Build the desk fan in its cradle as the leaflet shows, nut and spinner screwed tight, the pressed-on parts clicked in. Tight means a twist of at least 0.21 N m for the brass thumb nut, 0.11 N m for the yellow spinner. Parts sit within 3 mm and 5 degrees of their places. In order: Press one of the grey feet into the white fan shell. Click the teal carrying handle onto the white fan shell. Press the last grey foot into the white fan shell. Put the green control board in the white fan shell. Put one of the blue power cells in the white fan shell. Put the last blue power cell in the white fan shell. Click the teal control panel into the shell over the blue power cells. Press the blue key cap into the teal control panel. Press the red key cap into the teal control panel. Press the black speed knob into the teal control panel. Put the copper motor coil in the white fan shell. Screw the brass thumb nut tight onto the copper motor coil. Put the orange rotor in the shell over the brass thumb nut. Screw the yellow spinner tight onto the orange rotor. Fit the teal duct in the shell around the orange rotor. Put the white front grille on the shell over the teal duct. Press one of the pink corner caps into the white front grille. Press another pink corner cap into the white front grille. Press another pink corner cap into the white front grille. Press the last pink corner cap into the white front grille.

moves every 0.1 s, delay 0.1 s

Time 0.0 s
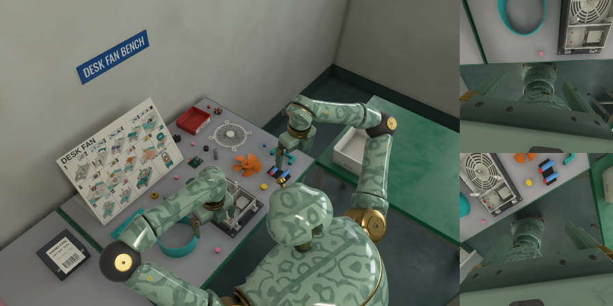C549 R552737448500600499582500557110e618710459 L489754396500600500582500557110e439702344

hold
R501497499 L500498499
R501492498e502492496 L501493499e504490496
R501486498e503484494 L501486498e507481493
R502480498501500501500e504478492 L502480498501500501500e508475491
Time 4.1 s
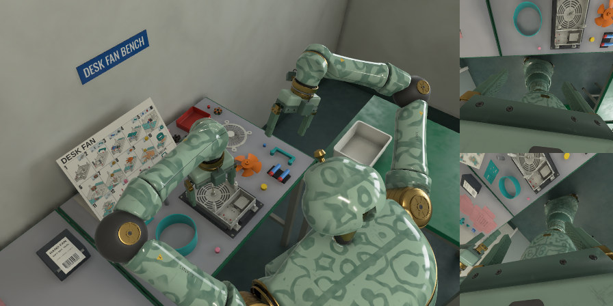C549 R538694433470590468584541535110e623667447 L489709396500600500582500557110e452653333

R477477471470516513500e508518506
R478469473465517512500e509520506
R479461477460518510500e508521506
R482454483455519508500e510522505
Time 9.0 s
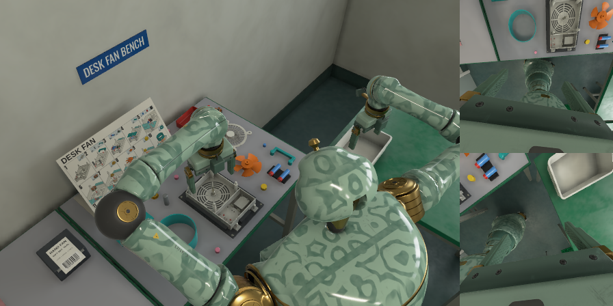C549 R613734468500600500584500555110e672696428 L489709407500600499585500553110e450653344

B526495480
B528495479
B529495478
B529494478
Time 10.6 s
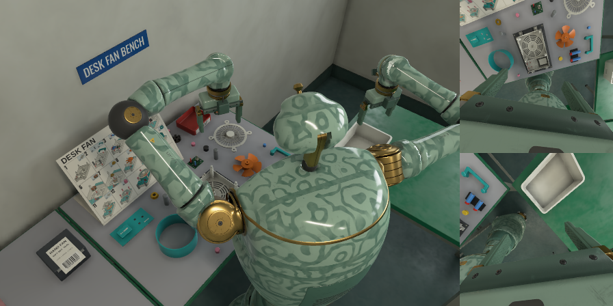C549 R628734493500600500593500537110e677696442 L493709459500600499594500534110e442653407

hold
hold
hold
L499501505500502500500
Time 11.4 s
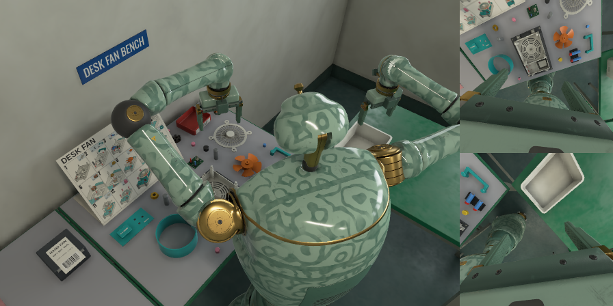C549 R628734493500600500593500536110e677696442 L493717465500600499597500525110e442659414

L496543525501512500500
L496544526501512500460
L495544527501512500462
L495544527501512500500
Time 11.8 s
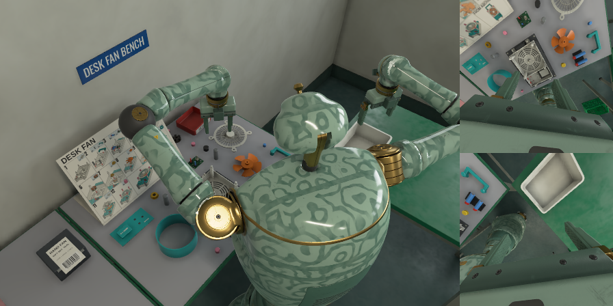C549 R628734493500600500593500536110e677696442 L491733475500600499600500509051e442669422

L496545527501512500500
L496545527501512500500
L496545526501512500500
L495544526501512500500
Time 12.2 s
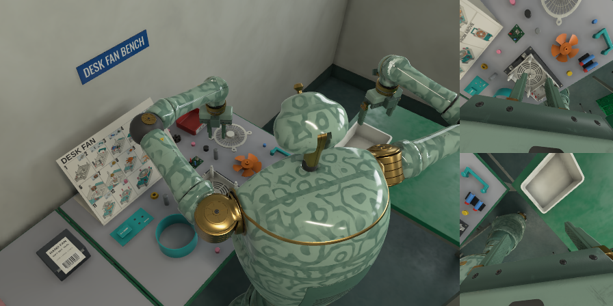C549 R628734493500600500593500536110e677696442 L489755488500600499599500489036e445688432

L495545527501512500500
L496545527501512500500
L496544527501512500500
L496542526501512500500
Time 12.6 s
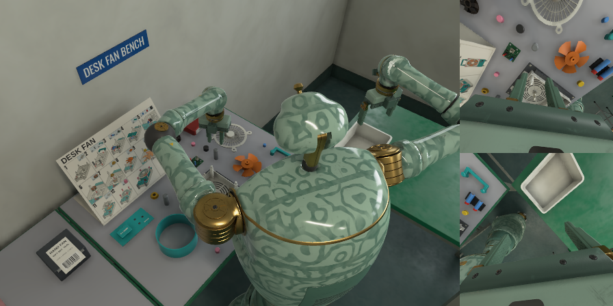C549 R628734493500600500593500536110e677696442 L487774500500600499596499471036e453704438

L496540524501511500500
L497532519502509500500
L497522513502506500500
L498510507
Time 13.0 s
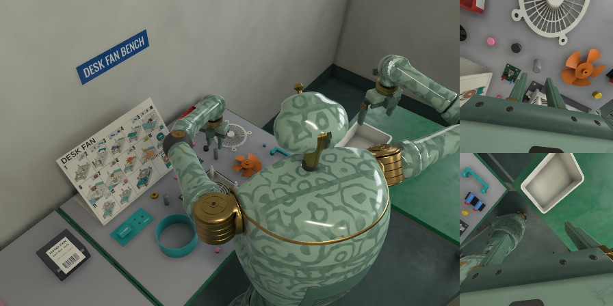C549 R628734493500600500593500536110e677696442 L486788508501600499591499459036e462715442

L500503503501501501500
hold
L500499500
hold
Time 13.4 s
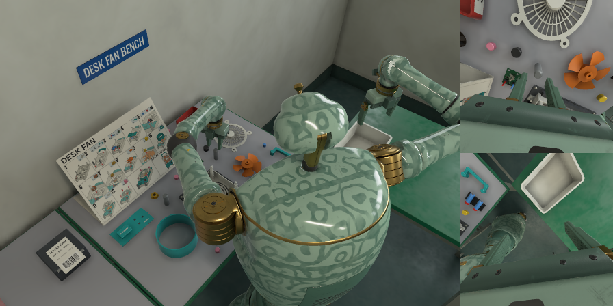C549 R628734493500600500593500536110e677696442 L486789509500600500591500458036e464716442

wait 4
L500499500
hold
L500499500
hold
hold
L502508500
L504518500500500499500
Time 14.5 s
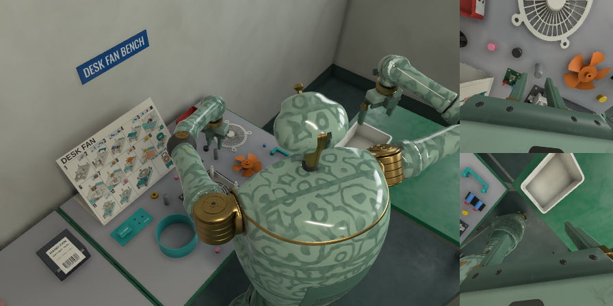C549 R628734493500600500593500536110e677696442 L486789509500600500591500458036e464717442

L504522499
L501520499
L500514499
L500506500
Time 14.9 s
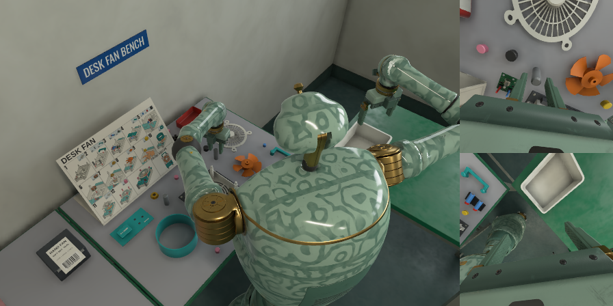C549 R628734493500600500593500536110e677696442 L487798509501600500591499458036e468722442

hold
L500500500
L500500499500500500473
hold
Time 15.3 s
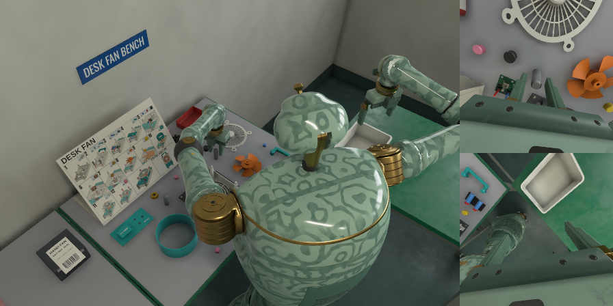C549 R628734493500600500593500536110e677696442 L487799509501600500591499458036e468722442

hold
hold
L500498499
L504491493
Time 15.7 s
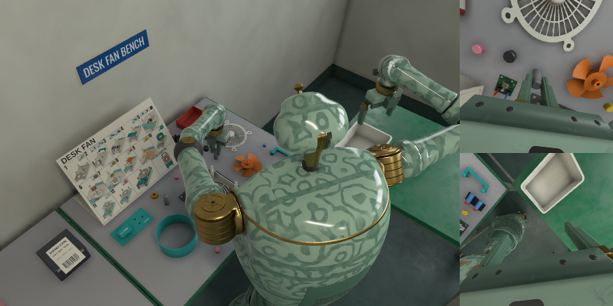C549 R628734493500600500593500536110e677696442 L487799509501600500591499458018e468722442

L509483485500502500500e477484496
L516483472500504500500e471481493
L522486461500504500500
L525488454499505500500
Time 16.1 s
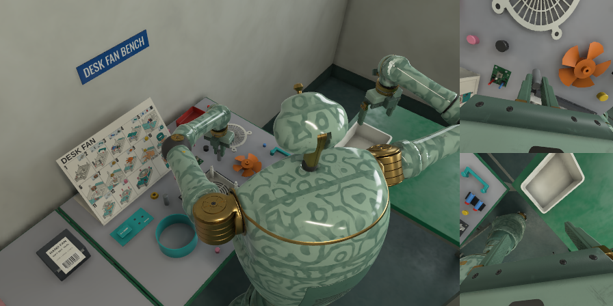C549 R628734493500600500593500536110e677696442 L492793501500600501589500455018e460717441

L526488453499506500500
L526488454499505500500
L527488454499505499500
L527489453499506500500
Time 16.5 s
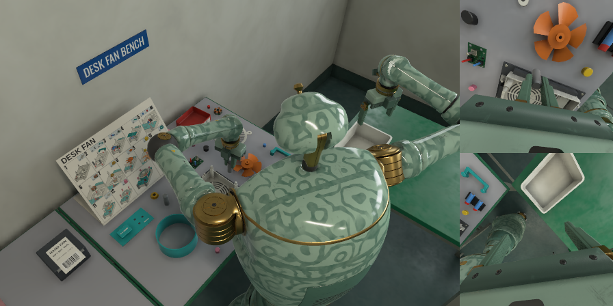C549 R628734493500600500593500536110e677696442 L503788481500600501586501448018e451711437

L527489453499506500500
L527492454499505500500
L527496453499505500500
L526500455499505500500
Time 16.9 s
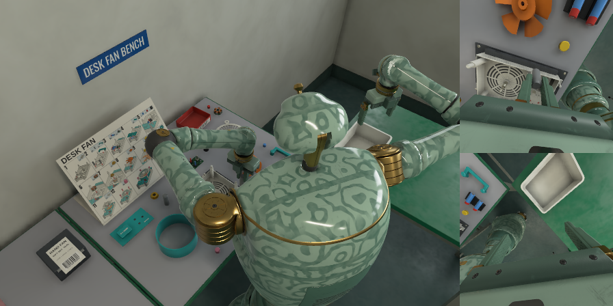C549 R628734493500600500593500536110e677696442 L514785461500600501581501442018e450706436

L524503458499505500500
L518507468499504500500
L512509479500503500500
L505506490500501499500
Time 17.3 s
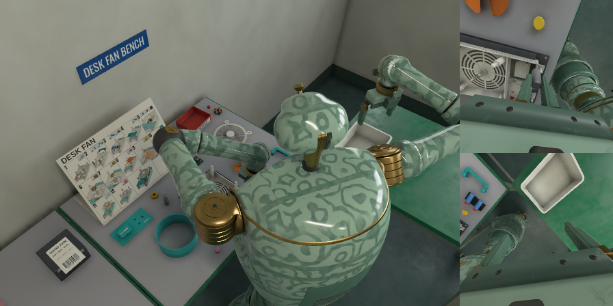C549 R628734493500600500593500536110e677696442 L524787445499600500577501436018e456708440

hold
hold
hold
hold
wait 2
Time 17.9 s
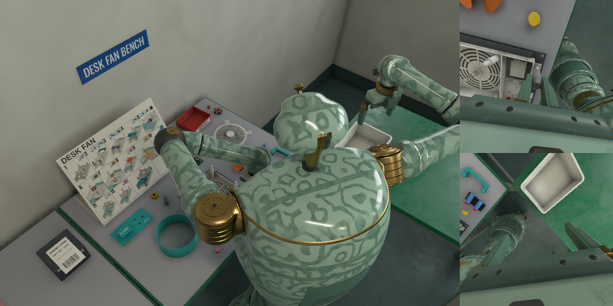C549 R628734493500600500593500536110e677696442 L524788444500600500577500436018e455708440

L501502499499500500500
L502505499498500499500
L501507499
L500507499
L500509499
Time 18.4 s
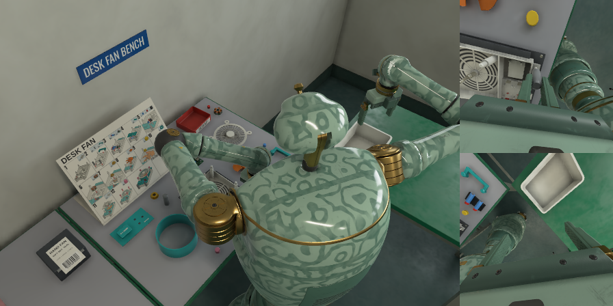C549 R628734493500600500593500536110e677696442 L524790444501600498577498436018e455710440

L500512500
L500514500
L500512500
hold
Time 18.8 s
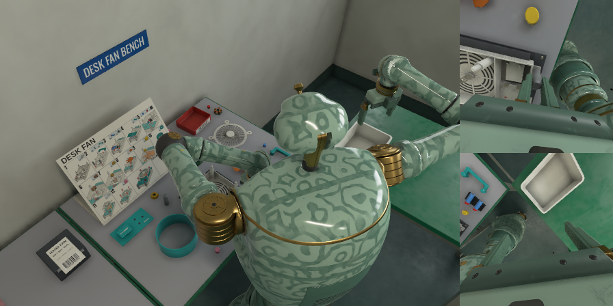C549 R628734493500600500593500536110e677696442 L524795444501600498577498436018e456714439

L500502499
hold
hold
L500501499500500500510
L500501499500500500506
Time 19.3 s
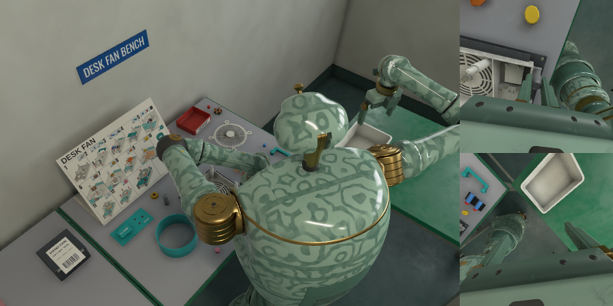C549 R628734493500600500593500536110e677696442 L525796444501600499577498436018e456715439

hold
hold
L500491500
L500477500
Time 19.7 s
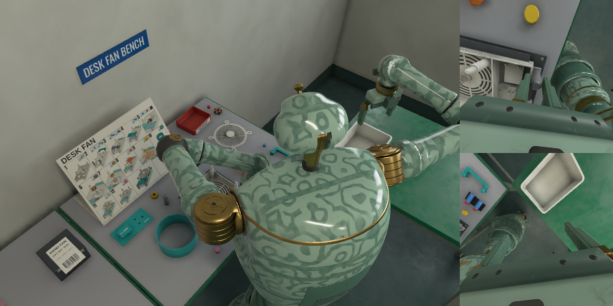C549 R628734493500600500593500536110e677696442 L525796444501600499577498436024e456714439

L496475503
L490488508
L488502509
L493509504
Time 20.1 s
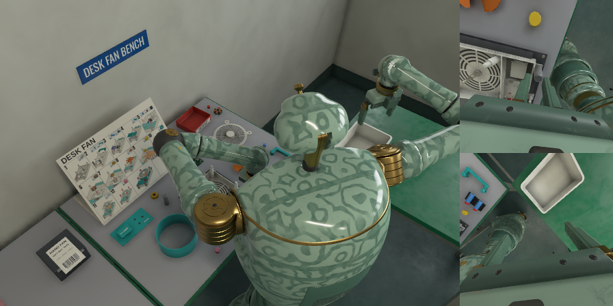C549 R628734493500600500593500536110e677696442 L522789446501600499577498436024e453710438

L499511500
L500512499
L500514499
hold
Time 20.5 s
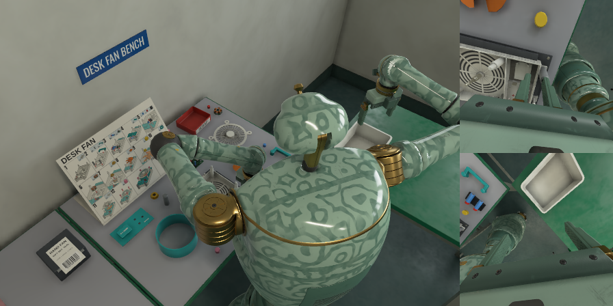C549 R628734492500600500593500536110e677696442 L521791447502600499577498436024e452711438

hold
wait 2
L500515500
hold
hold
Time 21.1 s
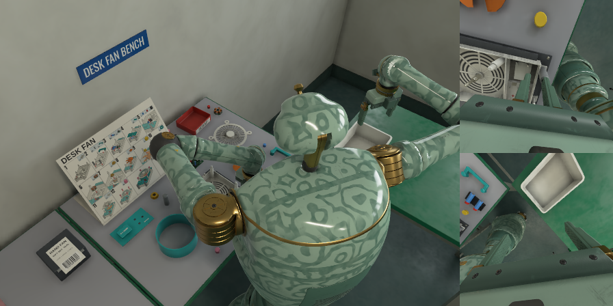C549 R628734492500600500593500536110e677696442 L521791447503600498577497436024e452711438

L500502500501500502512
L500490500501502502500
L501482499501507501500
L500479499501513501500
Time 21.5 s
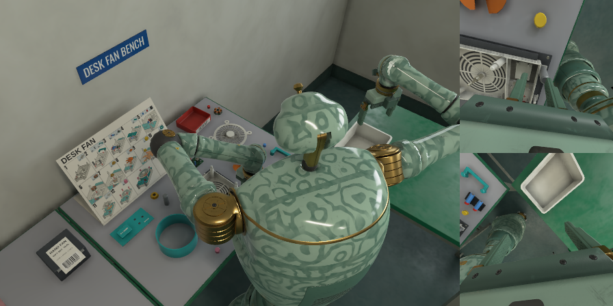C549 R628734493500600500593500536110e677696442 L521788447501600498575498434036e453709438

L500486500502516501500
L500494500501516501500
L500498500500510500500
L500499500500504500500
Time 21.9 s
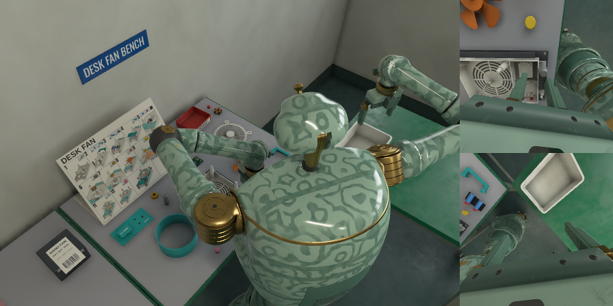C549 R628734493500600500593500536110e677696442 L521784447500600500559500419036e453705438

hold
hold
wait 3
L500501499
hold
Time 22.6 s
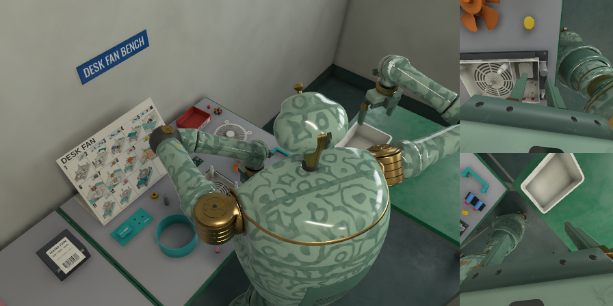C549 R628734493500600500593500536110e677696442 L521783447500600500558500418036e453705438

hold
hold
B500500503
B500500513
B500500528
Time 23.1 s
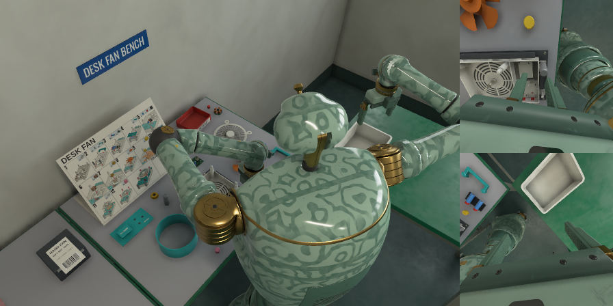C549 R627734493500600500593500537110e677696443 L521784447500600500558500419036e452705438

B500500543
B500500554
B499501563
B499501569
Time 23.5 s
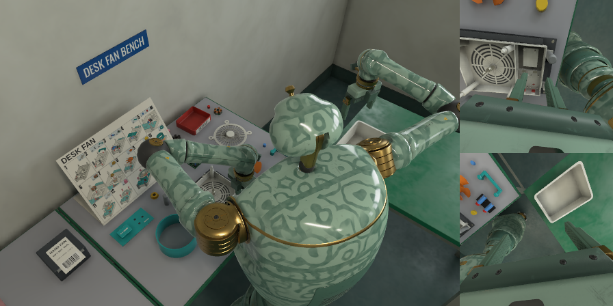C549 R611734502500600500587500549110e669696457 L511784441500600500569500427036e446705426

B499501573
B500500573
B500500569
B500500562
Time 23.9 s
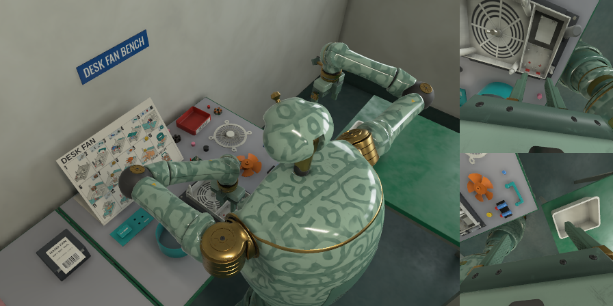C549 R578734512500600500573500569110e643696484 L496784429500600500584500446036e436705395

B499501553
B499501542
B500500528
B500500513
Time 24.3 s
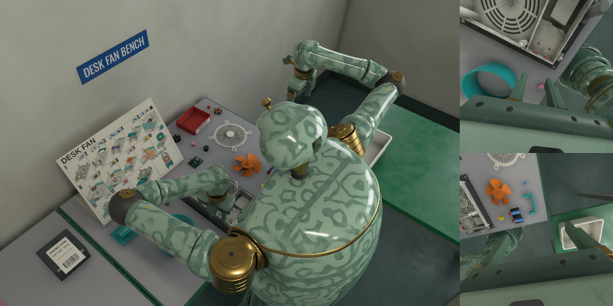C549 R561734513500600500563500578110e629696494 L490784420500600500590500457036e435705379

hold
hold
hold
hold
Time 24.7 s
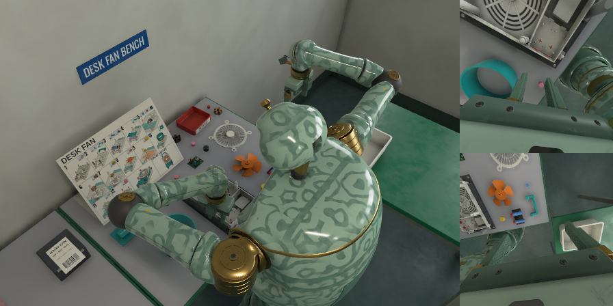C549 R560734513500600500563500578110e628696494 L490784420500600500591500458036e435705379

hold
R500503500500500500460
R500508499500500500460
R500522499500500500460
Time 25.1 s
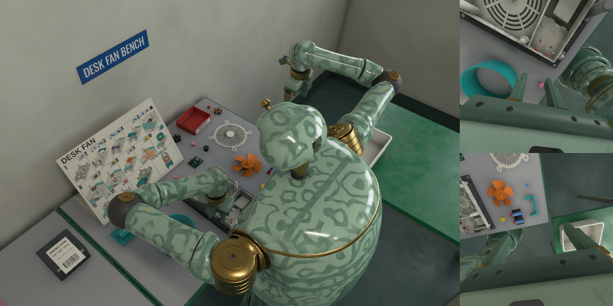C549 R560736513500600500563500578074e628696494 L490784420500600500591500458036e435705379

R500537499500500500460
R500548499500500500462
R500552499
R500553500
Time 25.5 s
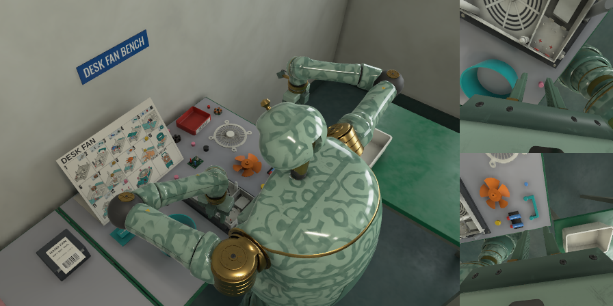C549 R560752513500600500563500578027e629696493 L490784420500600500591500458036e435705379

R500554499
R500554499
R500554499
R499552499
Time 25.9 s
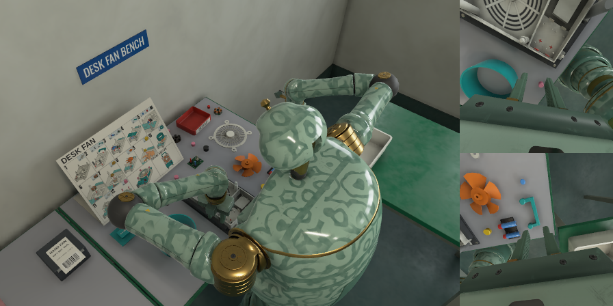C549 R559776513500600500563500578027e627700495 L490784420500600500591500458036e435705379

R499550500
R500539500
R500527500
R500513499
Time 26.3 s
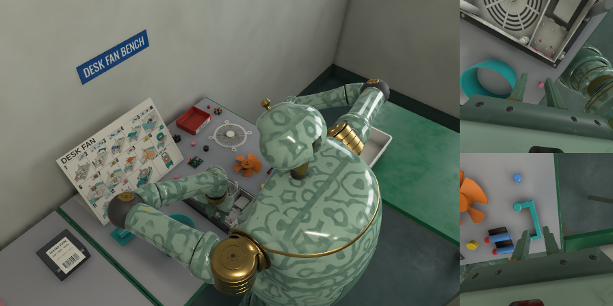C549 R559795513500600500563500578027e623708497 L490784420500600500591500458036e435705379

R500504499
hold
hold
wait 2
R498508502500499500500
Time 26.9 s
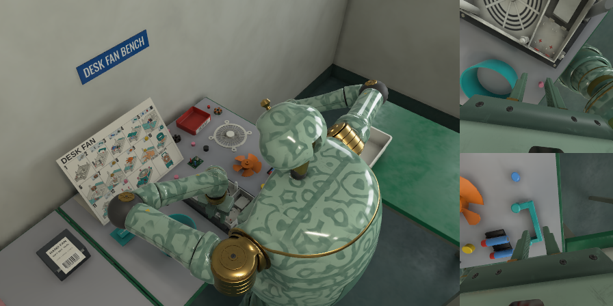C549 R559797513500600500563500578027e623710498 L490784420500600500591500458036e435705379

R496517504500498500500
R497521503
R499519501
R500513499
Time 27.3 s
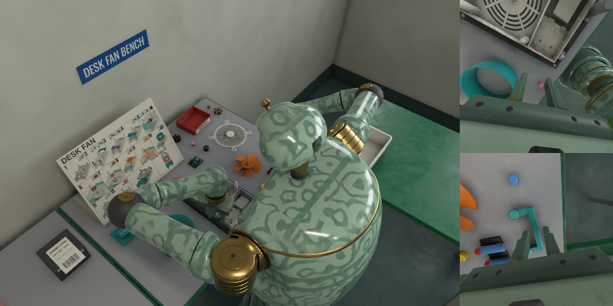C549 R558805515500600500562500579027e620716498 L490784420500600500591500458036e435705379

R501506499
hold
R500500500
R500499500500500500472
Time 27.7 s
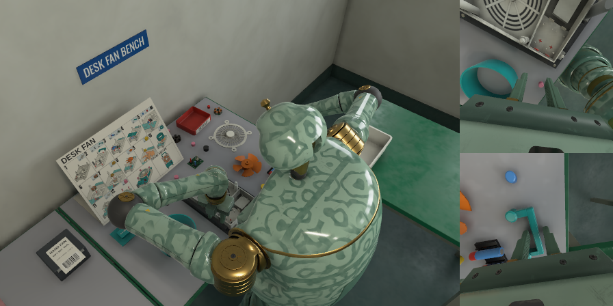C549 R558807514500600500562500579027e619716498 L490784420500600500591500458036e435705379

hold
hold
hold
R499498500
R495488498500498500500
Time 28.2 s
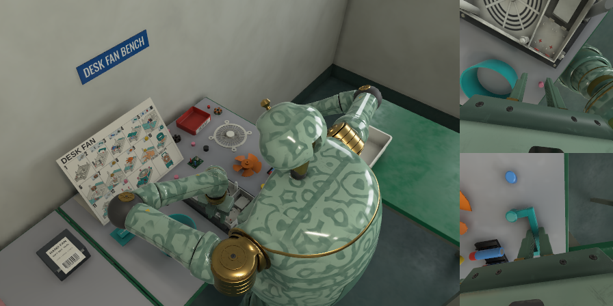C549 R558807515500600500562500579012e619716498 L490784420500600500591500458036e435705379

R488478495500494500500
R477475491500489500500
R465477487500484500500
R459481485500482499500e476516509
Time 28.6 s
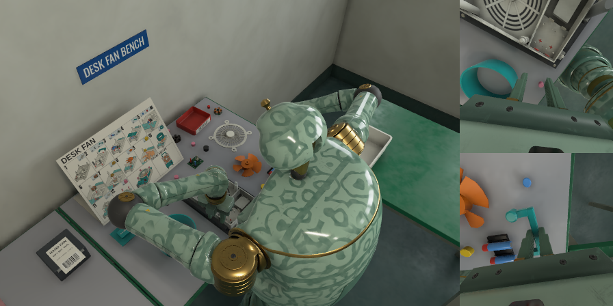C549 R553800512500600500555500584012e618716499 L490784420500600500591500458036e435705379

R458484485500481500500e470516510
R458487485500481500500
R458488484500481500500
R458488485500481500500
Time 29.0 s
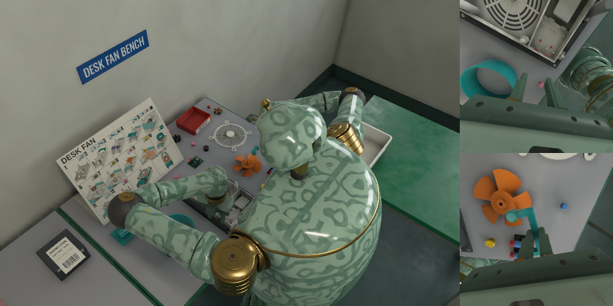C549 R535793506500600500529500596012e606723503 L490784420500600500591500458036e435705379

R458488485500481500500
R459488484500481500500
R458488484500481501500
R458488485500481501500
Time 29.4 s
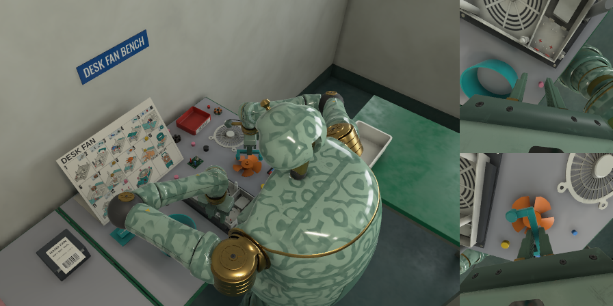C549 R517788499501600500501500600012e589729505 L490784420500600500591500458036e435705379

R458488485500481500500
R458489484500481500500
R459491484500481500500
R459494485500481500500
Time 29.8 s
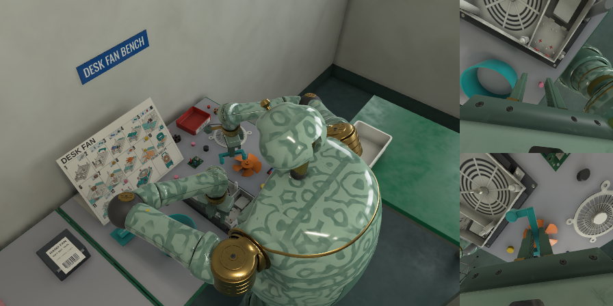C549 R496782491500600500469500595012e566731503 L490784420500600500591500458036e435705379

R458497484500481501500
R458499484500482501500
R458500485501482501500
R459502485501481501500
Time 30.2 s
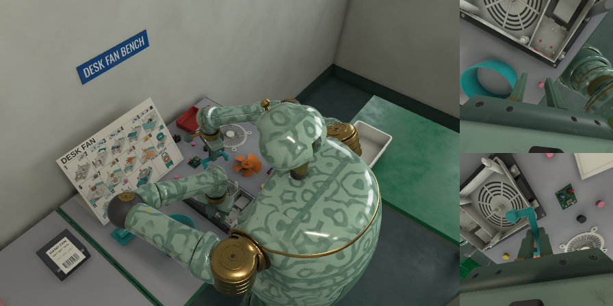C549 R481781485501600499446501584012e552732499 L490784420500600500591500458036e435705379

R462507485500482501500
R470519489500486501500
R480530493501491501500
R489530496501495501500
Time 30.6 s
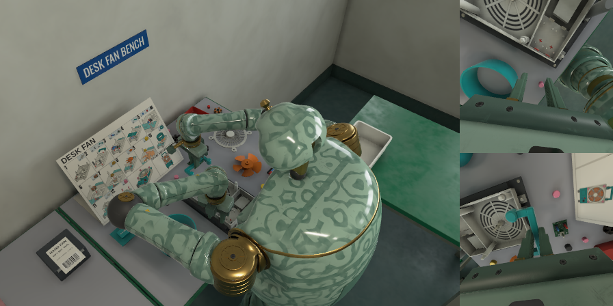C549 R465785479500600500427501568012e537734489 L490784420500600500591500458036e435705379

R495523498
R499513500500499500500
hold
hold
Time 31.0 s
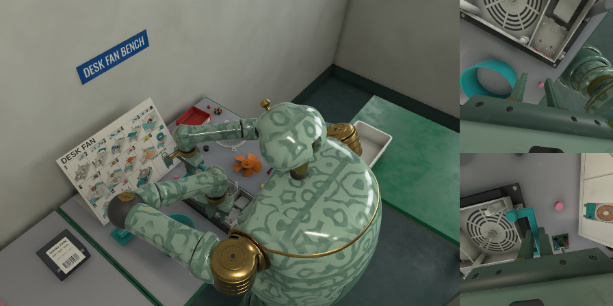C549 R461795478500600500423500564012e534738484 L490784420500600500591500458036e435705379

hold
hold
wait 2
R500507500500501501500
R500514500
